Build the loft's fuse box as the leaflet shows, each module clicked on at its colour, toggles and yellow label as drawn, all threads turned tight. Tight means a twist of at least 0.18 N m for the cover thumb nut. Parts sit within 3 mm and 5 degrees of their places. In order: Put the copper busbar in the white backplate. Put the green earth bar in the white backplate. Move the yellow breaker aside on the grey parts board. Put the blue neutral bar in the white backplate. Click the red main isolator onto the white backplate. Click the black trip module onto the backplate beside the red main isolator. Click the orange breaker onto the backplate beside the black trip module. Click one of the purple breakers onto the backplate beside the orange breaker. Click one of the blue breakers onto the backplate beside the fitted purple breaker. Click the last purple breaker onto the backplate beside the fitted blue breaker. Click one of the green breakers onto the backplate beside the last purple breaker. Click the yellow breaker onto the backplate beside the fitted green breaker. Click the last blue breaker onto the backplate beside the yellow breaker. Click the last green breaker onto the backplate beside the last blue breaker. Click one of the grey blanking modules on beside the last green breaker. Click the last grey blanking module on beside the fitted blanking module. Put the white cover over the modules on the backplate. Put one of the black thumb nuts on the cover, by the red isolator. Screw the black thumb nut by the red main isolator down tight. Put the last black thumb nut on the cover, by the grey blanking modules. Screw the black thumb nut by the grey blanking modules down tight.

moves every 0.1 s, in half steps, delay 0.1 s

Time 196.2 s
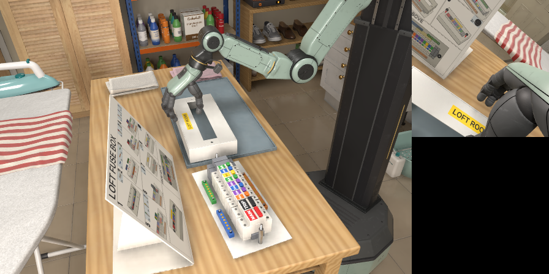C536 R476657503509600502404509474068t520514649i527601650m505602650r484604645e576631531

hold
hold
R500500500
R500502500
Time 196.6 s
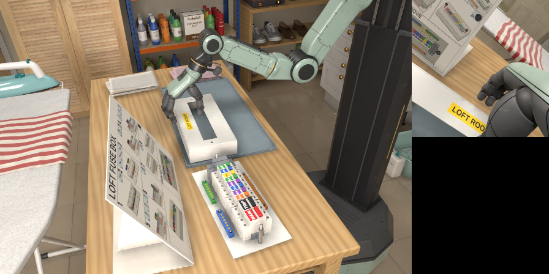C536 R476659504509600502404509474073t519510649i527603650m505602650r484604645e577631531

R500516500
R500532500
R500536500
R500528500
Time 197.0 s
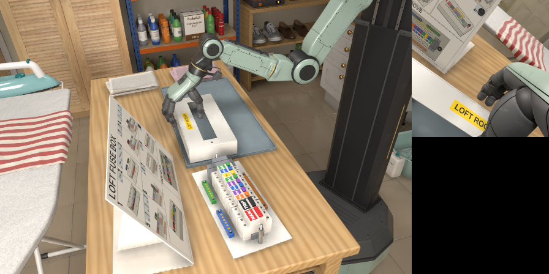C536 R476663504509600502404509474074t519510649i527603650m505602650r484604645e578632531

R500516500
hold
hold
Rt500501500i500499500m500498500r500498500
Rt500505500i500496500m500495500r500495500
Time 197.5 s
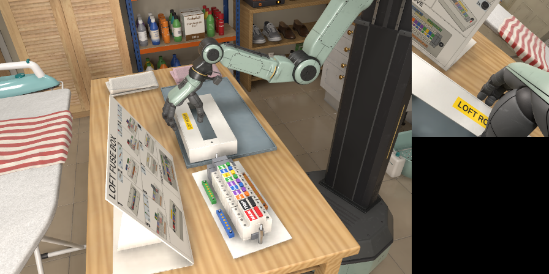C536 R476666504509600502404509474074t519510649i527603650m505602650r484604645e579632532

Rt500508500i500492500m500491500r500491500
Rt500511500i500490500m500490500r500489500
Rt500511500i500489500m500489500r500489500
Rt500510500i500489500m500489500r500489500
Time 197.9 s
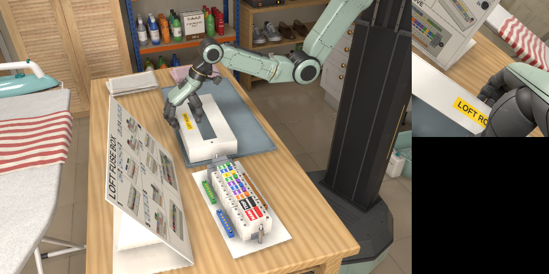C536 R476666504509600502404509474056t519519649i527594650m506593650r484593645e579632532

Rt500501499i500498499m500499499r499500500
Rt501512498i500496499m500499499r500499500
Rt502522496i500493498m500498498r500498500
Rt502524496i500490499m500495499r500497499
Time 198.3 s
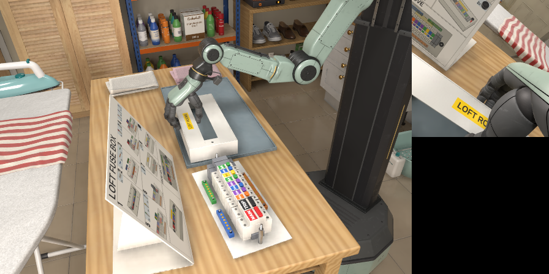C536 R476666504509600502404509474053t520519649i527591650m505591650r484591645e579632532

Rt501524495i500487498m500492498r500496499
hold
Ri500486498
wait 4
R500496500
hold
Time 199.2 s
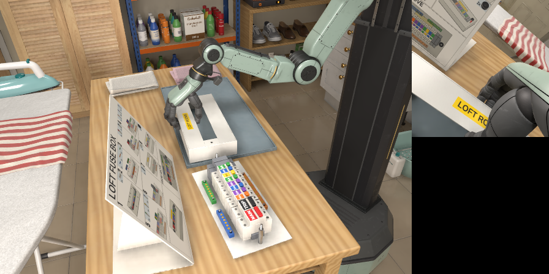C536 R476666504508600502404508474051t520521648i527591650m505591650r483590645e579633532

hold
R502468500
R502436500
R500410500
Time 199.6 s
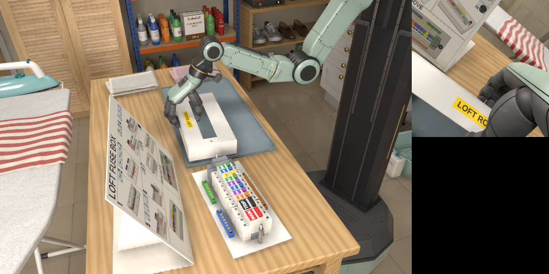C536 R476662504508600502404508474051t520521649i527591650m505591650r483590645e579632532

R500396498
R503392484502500498500
R510402463
R519426435502498498500
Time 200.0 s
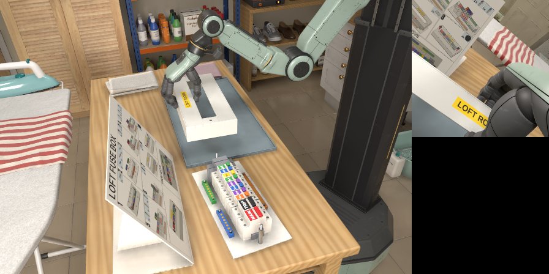C536 R476641501508600502404508474051t520521648i527591650m505591650r483590645e572628530

R528448413504496498500t499523496
R532468400
R531482398504498500500
R529492399504496500500
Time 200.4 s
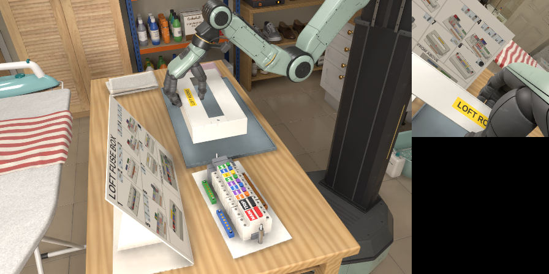C536 R482632482508600504404508473051t520520649i527590650m505591650r483590645e569623520

R531496398502496498500
R531496398502496498500
R531496398502496500500
R531496398502496500500
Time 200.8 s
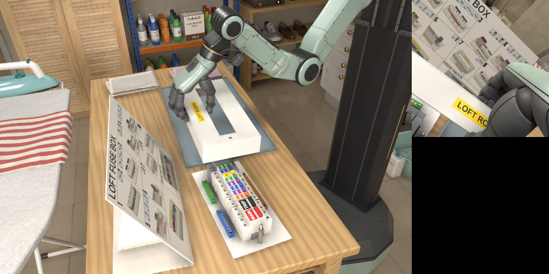C536 R488631460507599507405509470052t520520649i527590650m505591650r483590645e571621508

R531498398
R531496398502498500500
R531498398502496500500
R531498398502496500500
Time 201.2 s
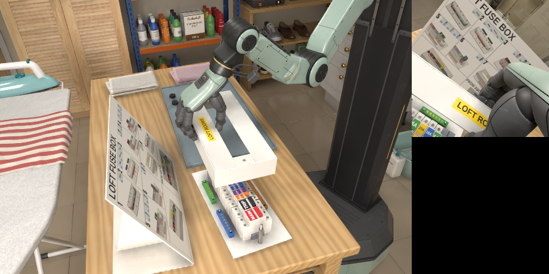C536 R495631437507599509405509469052t520520649i527590650m505591650r483590645e574616496

R532504400502496500500
R528528413
R521554433500498500500
R510578465
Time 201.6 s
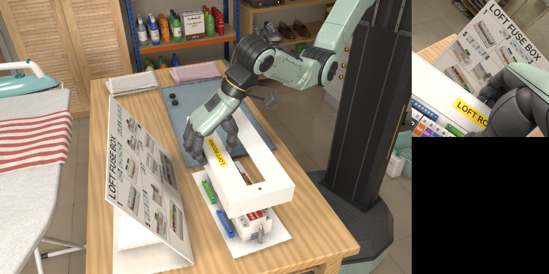C536 R501636417506599511406510467052t520520649i527590650m505591650r483590645e576610485

R504590490
R500580504
R500556506
R498526504
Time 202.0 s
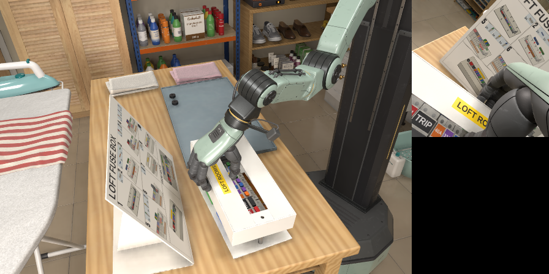C536 R502654414506599511406509466052t520520649i527590650m505591650r483590645e580613485

R500506502500500500500
hold
hold
hold
